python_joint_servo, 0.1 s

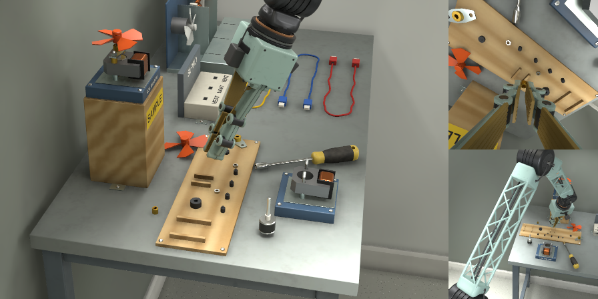R joints 26 40 101 40 30 91, 854 -280 96, 36 18 -91, -49 87 -2, 10. Torso joints 145. Camera 622 938 841, 15 -84 -52, -98 -19 2
arm.servo_j([0.453, 0.695, 1.769, 0.698, 0.522, 1.590])
arm.gripper.move(0.010)
torso.move(0.145)

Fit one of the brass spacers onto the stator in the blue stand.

arm.servo_j([0.482, 0.638, 1.846, 0.689, 0.537, 1.564])
arm.gripper.move(0.000)
